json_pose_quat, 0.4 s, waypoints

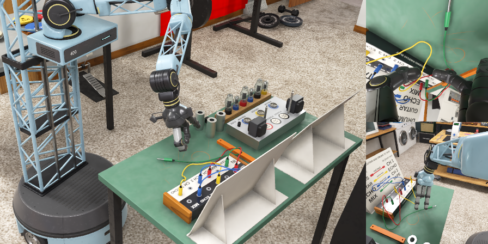R 758 -66 126, 36 7 -93, -37 92 -8, 23, tips 0 -24 158, 30 119 162, 0 22 160, -30 125 157. Base. Camera 1485 -1294 1184, -43 71 -55, 83 55 5
{"arm": {"position": [0.758, -0.066, 0.126], "rotation": [0.187, -0.194, 0.963, -0.001], "gripper": 0.023, "thumb": [0.000, -0.024, 0.158], "index": [0.030, 0.119, 0.162], "middle": [0.000, 0.022, 0.160], "ring": [-0.030, 0.125, 0.157]}, "base": [0.000, 0.000, 0.000]}

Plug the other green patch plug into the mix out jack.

{"arm": {"position": [0.690, -0.045, 0.050], "rotation": [-0.029, -0.266, 0.963, 0.025], "index": [0.030, 0.124, 0.156], "middle": [0.000, 0.021, 0.160], "ring": [-0.030, 0.125, 0.156]}}
